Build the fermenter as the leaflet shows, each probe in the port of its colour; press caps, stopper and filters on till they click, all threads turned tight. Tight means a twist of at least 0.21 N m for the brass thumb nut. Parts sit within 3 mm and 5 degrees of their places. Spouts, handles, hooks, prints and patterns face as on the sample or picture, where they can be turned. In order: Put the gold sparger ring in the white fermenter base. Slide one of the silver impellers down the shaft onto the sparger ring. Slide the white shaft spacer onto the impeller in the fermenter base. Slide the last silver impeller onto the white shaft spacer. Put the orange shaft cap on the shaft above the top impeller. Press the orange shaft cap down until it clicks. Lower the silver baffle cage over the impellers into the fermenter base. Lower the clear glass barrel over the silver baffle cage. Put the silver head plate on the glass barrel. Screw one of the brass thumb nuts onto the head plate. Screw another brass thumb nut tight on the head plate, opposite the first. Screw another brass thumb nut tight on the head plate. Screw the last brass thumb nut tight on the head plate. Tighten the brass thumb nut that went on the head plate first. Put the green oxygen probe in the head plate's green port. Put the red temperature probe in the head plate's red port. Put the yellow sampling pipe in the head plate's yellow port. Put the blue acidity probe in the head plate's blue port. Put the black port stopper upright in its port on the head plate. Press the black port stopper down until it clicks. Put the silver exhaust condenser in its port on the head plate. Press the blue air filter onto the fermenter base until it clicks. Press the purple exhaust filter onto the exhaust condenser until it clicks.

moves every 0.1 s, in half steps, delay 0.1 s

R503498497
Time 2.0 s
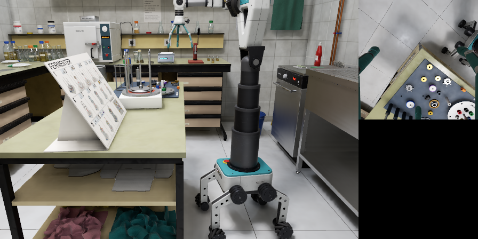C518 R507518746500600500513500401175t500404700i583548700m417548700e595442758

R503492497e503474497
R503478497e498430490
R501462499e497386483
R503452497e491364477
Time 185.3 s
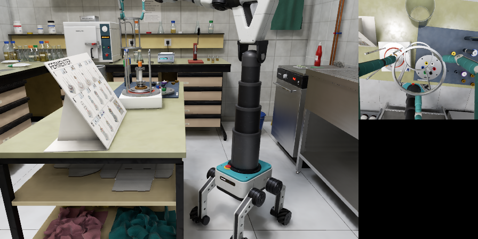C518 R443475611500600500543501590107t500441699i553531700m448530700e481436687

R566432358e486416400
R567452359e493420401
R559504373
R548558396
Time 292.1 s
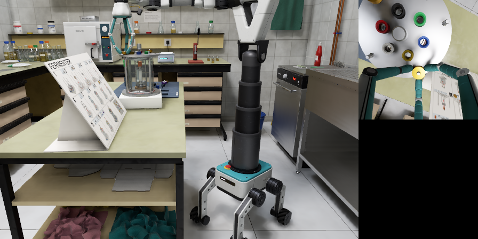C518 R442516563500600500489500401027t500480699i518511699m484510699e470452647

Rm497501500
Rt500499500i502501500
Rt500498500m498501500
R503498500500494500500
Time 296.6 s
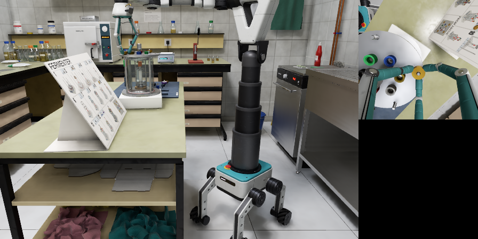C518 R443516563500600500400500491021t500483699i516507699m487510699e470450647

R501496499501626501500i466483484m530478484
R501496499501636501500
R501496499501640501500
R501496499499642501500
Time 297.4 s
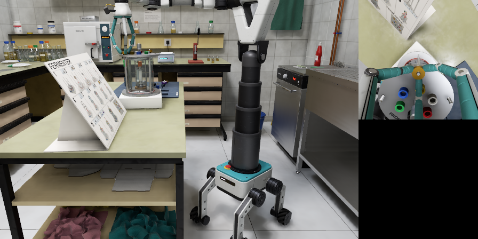C518 R443516563500600500477500597021t500484699i516508699m486509699e470451647

R501496501500640500500
R503496500500640500500
R503496500500632500500
R503496500500618500500
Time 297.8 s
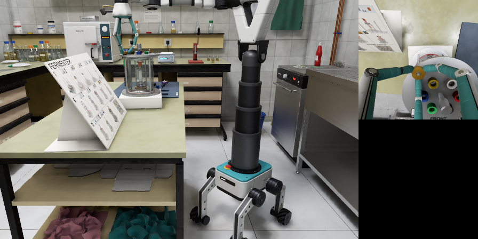C518 R443516563500600499553500585021t500484699i515508699m486509699e470451648

R503496500500594500500
R503496500500568500500
R503496500500542500500
hold
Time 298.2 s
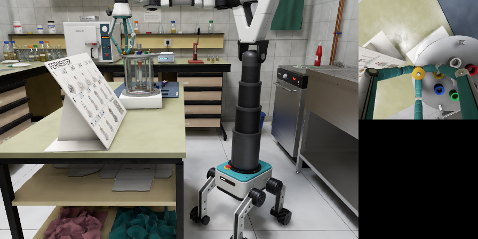C518 R443516563500600499591500542021t500484699i515509699m486509699e470452648

hold
hold
hold
R503496500501510501500t500526490m531477483
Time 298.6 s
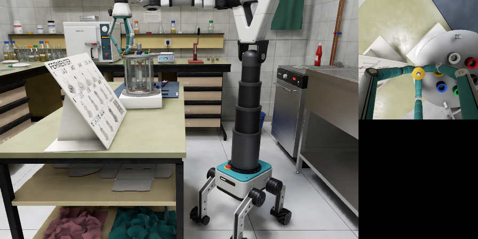C518 R443516563500600499594500534021t500484698i515509699m486509699e470452648

R503496500501520501500
R503496500500538500500
R503496500500550500500
R503496500500550500500
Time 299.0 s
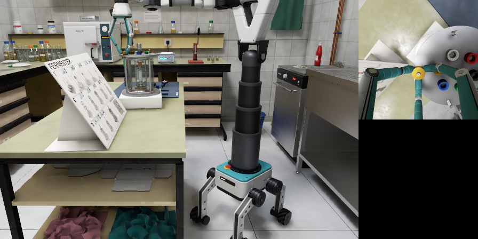C518 R443516563500600500598500522021t500484699i515509699m486509699e470452647

R503496500500542500500
R503496500500526500500
Ri466483483m530476483
hold
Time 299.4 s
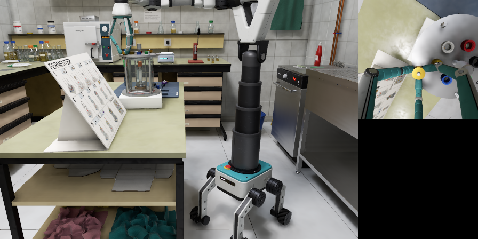C518 R443516563500600500600500500021t500484699i515508699m486509699e470452647

hold
hold
R504496501500508500500
R504496501500518500500
R504496501500534500500
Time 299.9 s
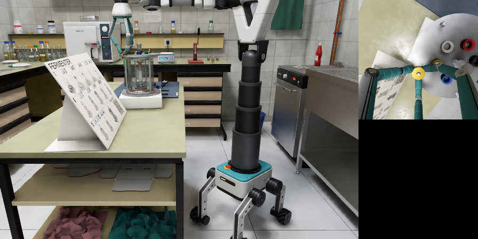C518 R443516563500600500600500498021t500484699i515508699m486509699e470452647

R503496500501544501500
R503496500501544501500
R503496500501536501500
R503496500500522500500
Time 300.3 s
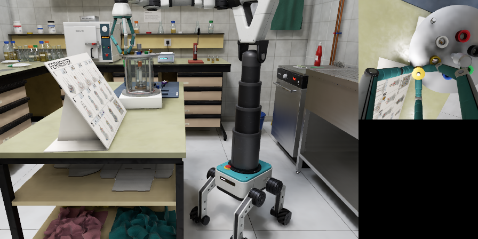C518 R443516563500600500598500478021t500484699i515508699m486509699e470452647

Rt500525491m530475483
hold
hold
R504496501499508501500
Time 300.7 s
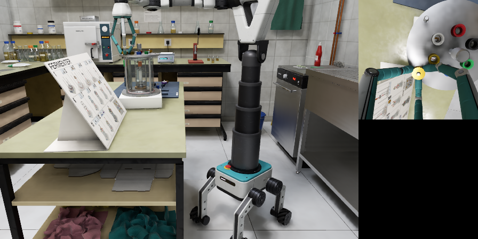C518 R443516563500600500595500469021t500484699i515508699m486509699e470452647

R504496501499518501500
R503496500500534500500
R503496500500544500500e500496500
R503496500500544500500
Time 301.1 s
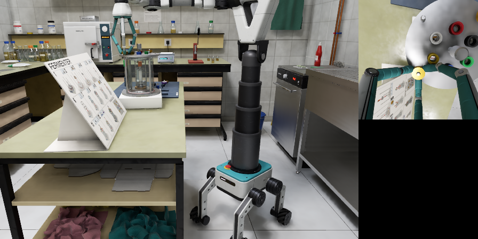C518 R443516563500600499592500462021t500484699i515508699m486509699e470452648

R503496500501536501500i465485483m529475483
hold
hold
R503496500500504500500
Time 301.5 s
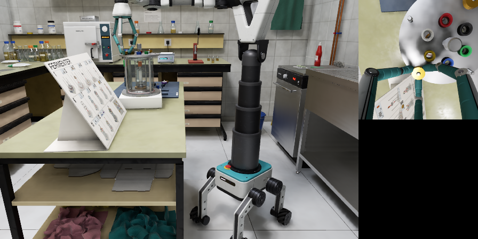C518 R443516563500600500582500443021t500484699i516507699m486509699e470452647

hold
hold
R504496501500506500500
R504496501500512500500
R504496501500524500500t501525491i464486483m529474483
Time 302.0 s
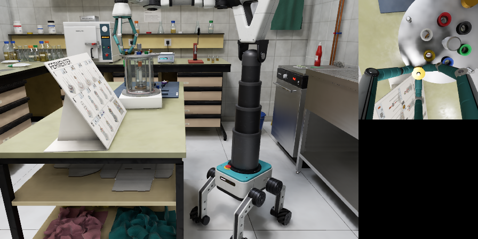C518 R442516563500600500581500442021t500484699i516507699m486509699e470452647

R503496500500532500500
R503496500500532500500
R503496500500526500500
R503496500500518500500
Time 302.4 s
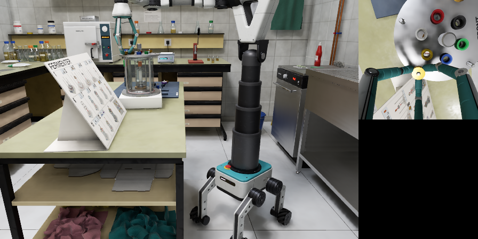C518 R442516563500600500572500431020t500484699i516507699m486509699e470452647

Rt501525491i463487483m528473483
hold
hold
Rt501525491i463489483
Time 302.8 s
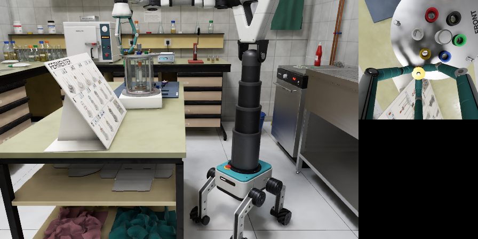C518 R442516563500600500567500426020t500484699i516507699m486509699e470452647

hold
R504496501500504503500
R504496501501510501500
R504496501500518500500t501524491i462489482m528472483
R503496500500522500500
R503496500500520500500
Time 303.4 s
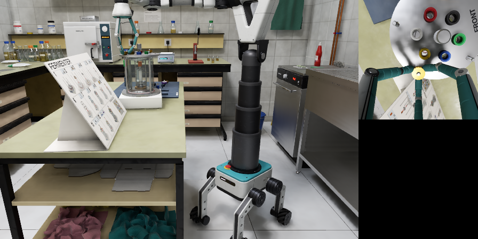C518 R443516563500600500564500424020t500484699i516507699m486509699e470452647

hold
hold
hold
Rt501524492i462490483m527471483
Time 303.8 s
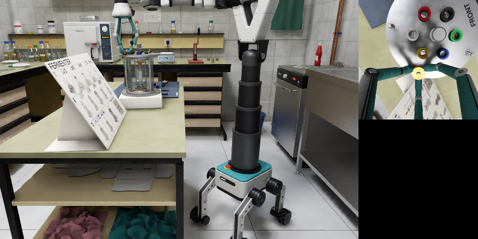C518 R443516563500600500558500419020t500484699i516507698m486509699e470452647

hold
Rt501518494i472489488m521478488
Rt500506498i490497497m508492497
Rt500499500i500501500m500501500
Rt500499500i501501500m499501500
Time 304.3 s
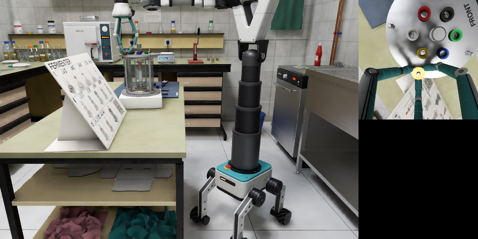C518 R442516563500600500558500419022t500483699i517507699m486509699e470452647

Rt500498500i501501500m498501500
Rt500498500i501501500m498500500
Rt500495500i503503500m495502500
Ri503504500
Rt500496500i502503500m496501500
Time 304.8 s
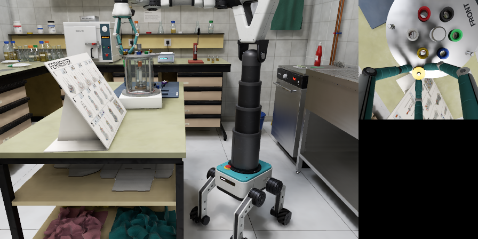C518 R442516563500600500558500418031t500478699i520510699m481512699e470452647

hold
Ri500501500
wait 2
R504482499
R504466501t500499500
R507432510500496500500
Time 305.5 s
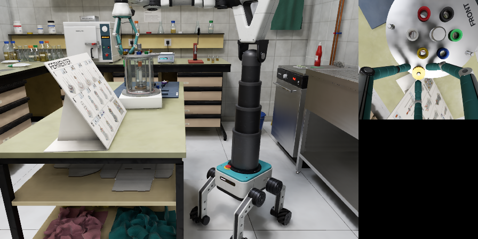C518 R442516563500600500558500418036t500475699i521512699m479512699e470452647

R510410527500490500500
R521412565500472500500
R531434606500454500500
R540474639500438500500
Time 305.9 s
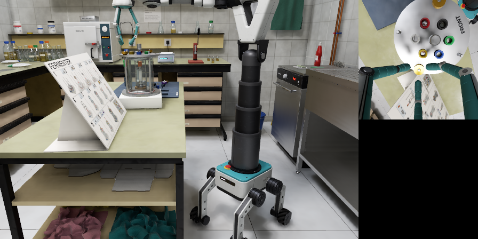C518 R443504566500600500562500421037t500474699i521512699m479512699e470447650

R542502655500432500500
R543528656501430499500
R543540654501432499500
R543548651501432499500
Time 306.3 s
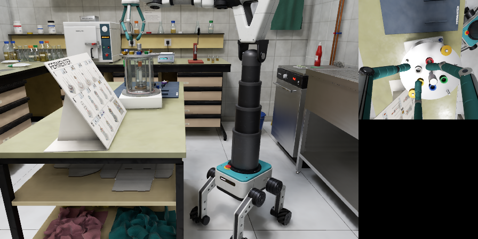C518 R449502590499600499585500448037t500474699i521512699m479512699e474448674

R545548649500432500500
R545550652501432499500
R543550651501432499500
R543552651501432499500
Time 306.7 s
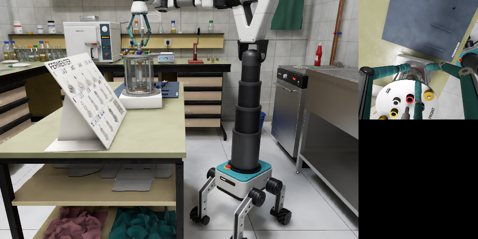C518 R456510614499600499599500484037t500474699i521512699m479512699e485450698

R542554649500434500500e615492626
R543554651500434500500e622488618
R543554651500434500500e627490607
R543554648500432500500
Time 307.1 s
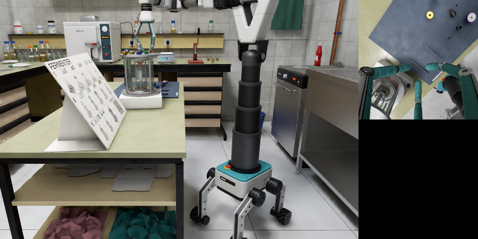C518 R463520639500600499598500521037t500474699i521512699m479512699e503449719

R543556648500432500500
R543560648500432500500
R543560648503434500500
R542562647501434501500e621480545
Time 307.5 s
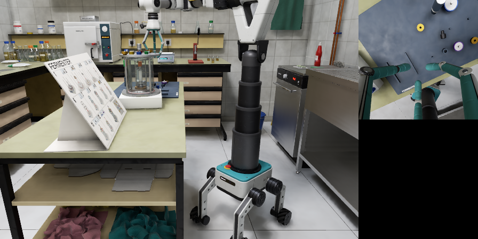C518 R469529663500600499583500555037t500474699i521512699m479512699e525446733

R540564645501434501500e617484538
R540568645500434500500e608492530
R540570645500434500500e598494523
R539576641500436500500e582498516
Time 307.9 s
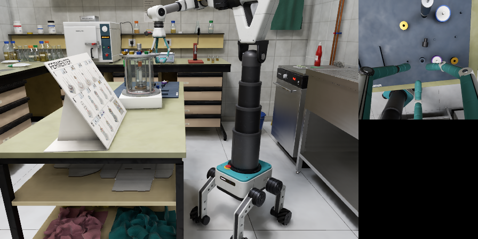C518 R476540687500600499558500582037t500474699i521512699m479512699e544443740

R537582634501438501500e565504510
R533586618501446501500e544512506
R527586599501454501500e524516504
R519572566500468500500e504522501
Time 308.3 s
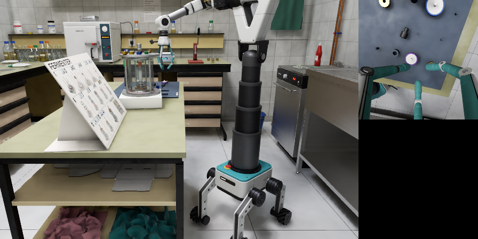C518 R482553709500600499527501596037t500474699i521512699m479512699e557443742

R512556537e494522500
R506532514
hold
R499502499501498501500
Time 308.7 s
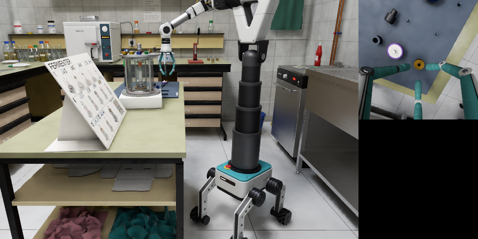C518 R484564718501600499513501599037t500474699i521512699m479512699e558446742

R500498497
hold
hold
hold
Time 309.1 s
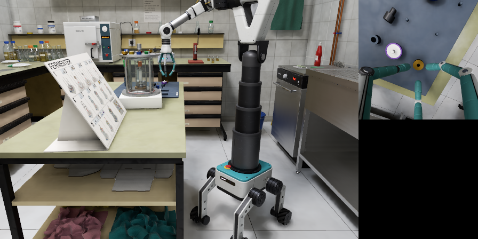C518 R484564719500600500512500599037t500474699i521512699m479512699e558446742

hold
R499498496
R497498494
hold
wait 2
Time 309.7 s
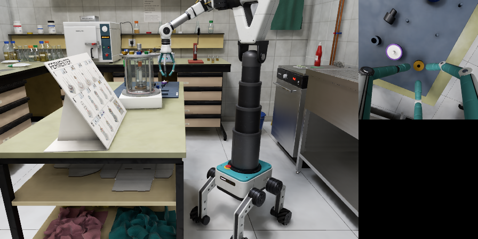C518 R484564718500600500512500599037t500474699i521512699m479512699e558446742

hold
R501510499
R501526499
R501544499500498500500
R500554500e467526496
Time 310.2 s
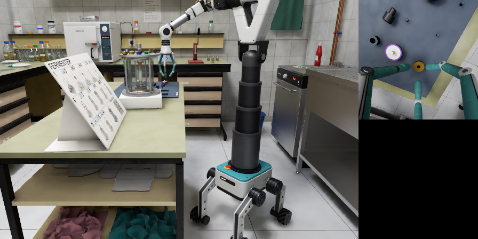C518 R484567718500600500512500599037t500474699i521512699m479512699e557446742

R501550499e470524496
R500538497e477520497
R503522497e486518497
R500508497
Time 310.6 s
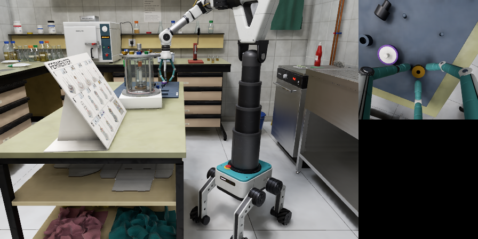C518 R484575718500600499511501599037t500474699i521512699m479512699e553449742

hold
Rt500502500i498499500m502499500
Rt500507500i496498500m504498500
Rt500509500
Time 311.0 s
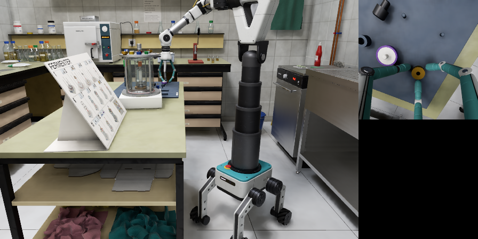C518 R484576718500600499511501599035t500476699i521512699m479512699e553450742

Rt500504500i497498500m504498500
Rt500499500i497498500m504498500
Ri496498500
Rt500505499i495497498m505497498
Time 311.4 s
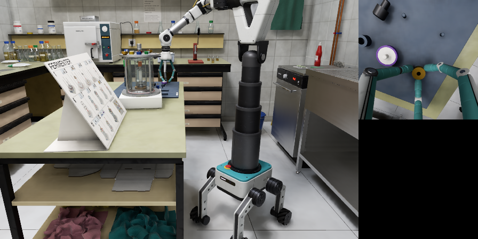C518 R484576718500600499511501599026t500480699i517510699m484510700e553450742

Rt500512497i487493495m513493495
Rt500518494i480488491m521488491
Rt500517494i479488491m521487491
hold
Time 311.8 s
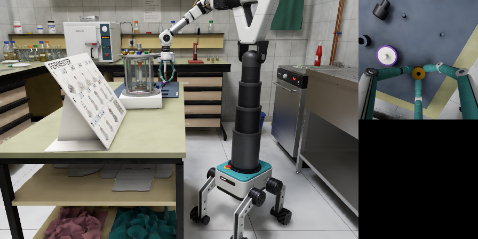C518 R484576719500600499512501599022t500484698i516509699m485509699e553450742

Ri479488492m521487491
Rt500510497i486492495m514491494
hold
Rm514491495
hold
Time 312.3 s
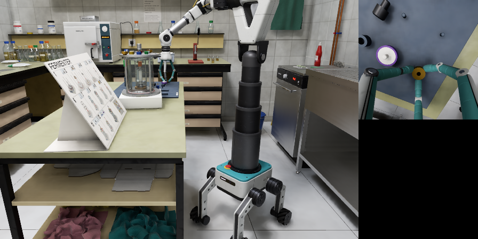C518 R484576718500600499511501599022t500484698i516509699m485509699e553450742

hold
R501484493501496499500
R497468483501492499500
R488442458500480500500i485493495
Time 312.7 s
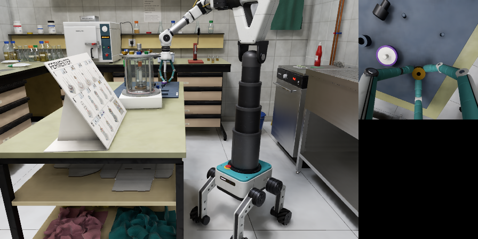C518 R484576718500600500511500599022t500484698i516509699m485509699e553450742

R479424430500466500500e482488496
R469410400500452500500e469488495
R461406376500440500500t500511497i485491495m517491494e445496488
R456408362500432500500t500513496i482490493m519490492e425496483
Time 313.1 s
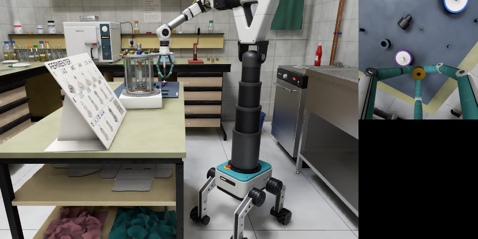C518 R481565710500600500496500600022t500484698i515510699m484509699e551447741

R456412356500428497500t500514495i480489492m521488491e411502477
R455416354500428497500t500515495i478489492m522487491e401510470
R454418352499428499500e398514465
R454422349499426499500
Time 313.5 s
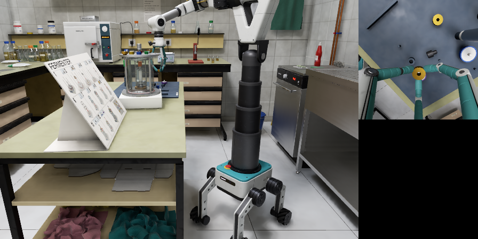C518 R473551688501600500458500591022t500484698i516510699m485509699e539446738

R454424349499426499500
R455424348499424499500
R455426348499426499500
R455428348499424499500
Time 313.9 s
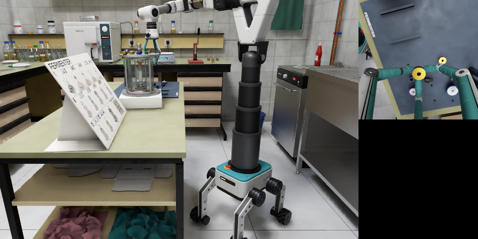C518 R465539664502600500425501566021t500484698i515510699m485509699e520449731

R454430349499426499500e383508405
R455430348497424500500e385504397
R455428348497424500500e392498390
R455428348497424500500e399494383
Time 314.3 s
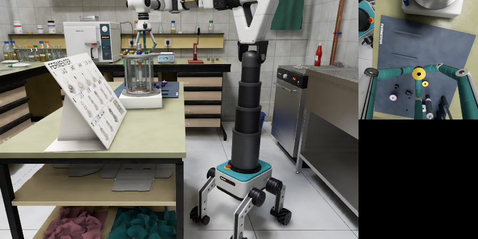C518 R457528639503600500404503529021t500484698i515510699m485509699e500451716

R455428348497424500500e408488374
R454428349497426500500
R457430352497426500500
R460436358497428500500
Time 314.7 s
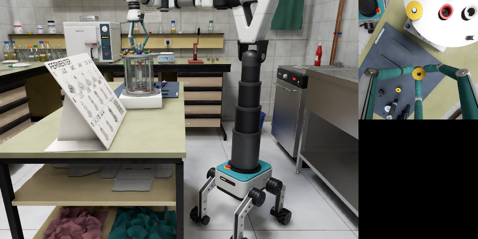C518 R449516614503600500401503486021t500484698i515510699m485509699e483449695

R464446370499434501500
R473470401499450501500
R484492434499468501500i478489491m522489491
R492504468499484501500
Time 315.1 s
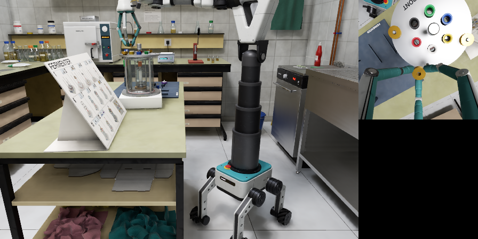C518 R442508593504600501413504451021t500484698i515510699m485509699e474447674

R500504489499492501500
hold
hold
hold
